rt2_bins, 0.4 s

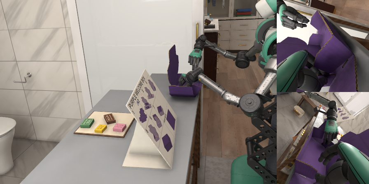R 493 -159 104, 14 22 -97, 5 97 23, 27, tips 15 26 124, 24 68 125, 6 68 125, -10 40 66, -22 39 60. L 552 65 41, 60 -12 -79, 1 99 -13, 0, tips 12 -38 123, 23 -49 125, 2 -51 124, -10 -43 56, -22 -41 51. Base. Camera 299 1531 645, 32 -87 -38, -95 -31 -8

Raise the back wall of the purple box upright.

0 127 126 126 134 126 133 182 128 128 128 128 128 128 128 128 128 128 128 128 128 128 128 128 128 128 128 128 128 255 128 128 128 128 128 128 128 128 128 128 128 128 128 128 128 128 128 128
